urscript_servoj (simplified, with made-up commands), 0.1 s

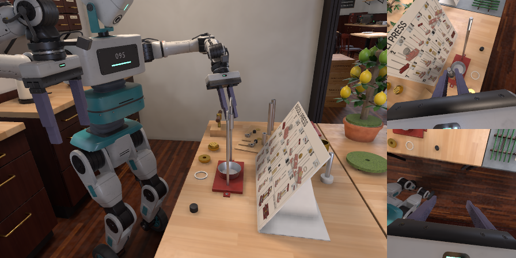R joints 134 71 -113 102 107 -105 9, 401 -395 349, 0 0 -100, 37 -93 0, 96. L joints 94 43 -94 98 82 -58 20, 583 118 235, 41 -33 -85, -62 -78 0, 21. Torso joints 362. Base. Camera 961 -671 571, -53 75 -41, 83 56 -6
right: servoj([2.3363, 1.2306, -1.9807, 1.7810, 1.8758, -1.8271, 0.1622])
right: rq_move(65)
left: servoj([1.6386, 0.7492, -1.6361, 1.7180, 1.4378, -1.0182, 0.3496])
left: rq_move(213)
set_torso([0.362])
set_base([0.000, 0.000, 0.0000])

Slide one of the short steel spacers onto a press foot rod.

left: servoj([1.5610, 0.7457, -1.6611, 1.7131, 1.3602, -0.9507, 0.3678])
left: rq_move(254)
